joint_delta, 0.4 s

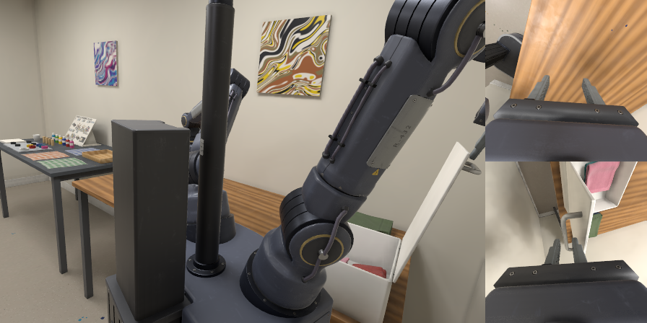R joints 36 2 20 80 6 79 -32, 444 -343 473, 34 33 -88, -26 93 25, 23. L joints 8 34 -80 94 -141 -65 35, 249 582 222, 6 -6 -100, 77 64 0, 65. Torso joints 592. Base. Camera -318 -450 550, 62 75 -23, 78 -62 8

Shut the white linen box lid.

R494514501538500451503500 B500500500
